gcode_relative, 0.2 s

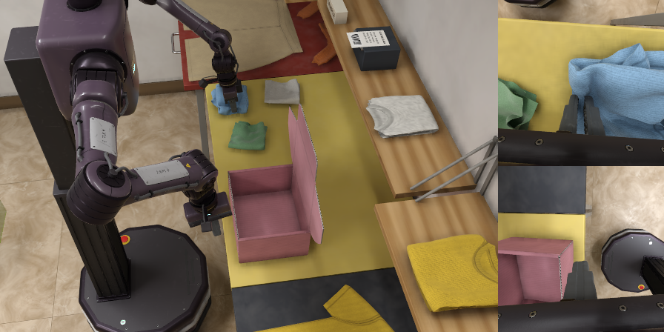R 300 -336 202, 17 0 -99, -98 -10 -17, 0. L 421 324 24, 14 -1 -99, 2 100 -1, 8. Base. Camera 282 -1167 1397, 8 66 -75, 99 -14 -1

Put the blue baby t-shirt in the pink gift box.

T2 G91 G1 X0.7 Y0.6 Z1.1 A0.0 B0.0 C0.0 S6.1
